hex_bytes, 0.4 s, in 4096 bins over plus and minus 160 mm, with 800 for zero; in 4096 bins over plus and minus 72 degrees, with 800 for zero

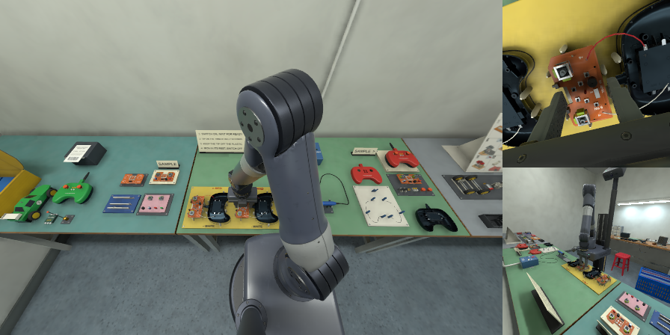R -32 690 292, 0 100 -1, 100 0 -1, 51. Base. Head 0 54. Camera 740, 0 81 58, 100 0 0

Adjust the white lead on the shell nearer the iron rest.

7F49456F27FE803A4B7CF800800800800800
